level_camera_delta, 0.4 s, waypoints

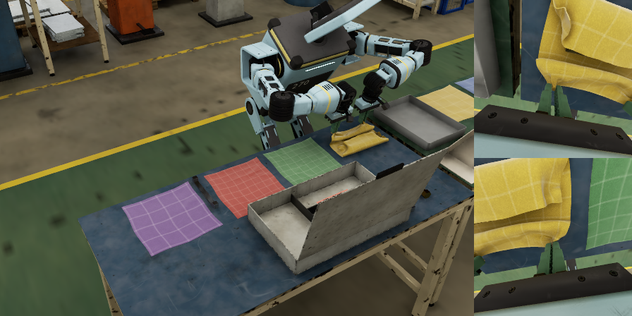R 416 1220 1803, -8 99 15, -85 0 -52, 2. L 556 1222 1884, -8 99 14, -86 0 -50, 8. Base. Camera 1272, -1 61 80, 100 1 0

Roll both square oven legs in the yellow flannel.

R489509522492500495498 L489508521492500495499 B500500500
